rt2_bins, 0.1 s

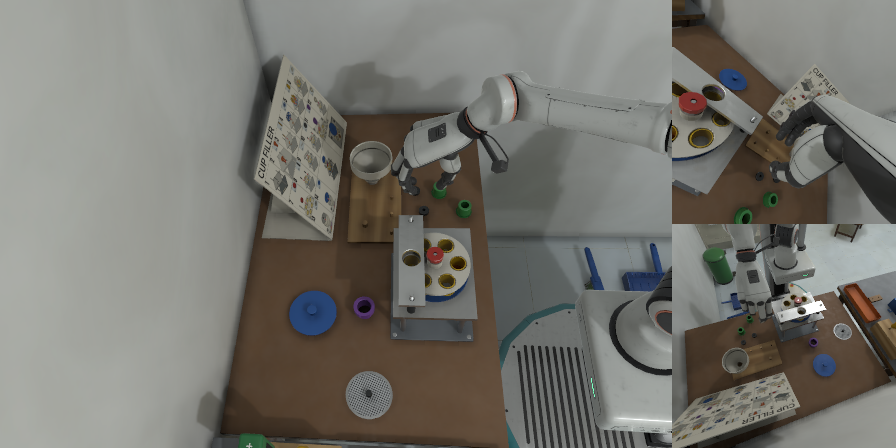R 543 -272 221, 0 -10 -100, 100 3 -1, 42, tips 21 35 177, 34 98 178, 9 98 177, -14 57 94, -30 56 85. Base. Camera 596 445 1173, 13 -53 -84, -99 -8 -10

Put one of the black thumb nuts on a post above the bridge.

0 124 115 117 131 127 128 176 128 128 128 128 128 128 128 128 128 128 128 128 128 128 128 128 128 128
